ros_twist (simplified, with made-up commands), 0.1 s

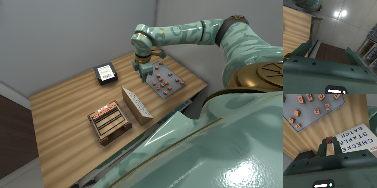R 418 -300 137, 0 -1 -100, -94 33 -1, 21. L 334 462 348, 0 0 -100, 0 100 0, 110. Base. Head -40 56. Camera 129 -46 559, 43 -36 -83, -65 -76 0

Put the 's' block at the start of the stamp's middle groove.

right_twist: {linear: {x: -0.056, y: 0.254, z: 0.041}, angular: {x: 0.00, y: 0.00, z: 0.33}}
right_gripper: {position: 0.000}
left_twist: {linear: {x: 0.000, y: 0.000, z: 0.000}, angular: {x: 0.00, y: 0.00, z: 0.00}}
left_gripper: {position: 0.110}
cmd_vel: {linear: {x: 0.000, y: 0.000}, angular: {z: 0.00}}
head: {pan: 0.00, tilt: 0.00}
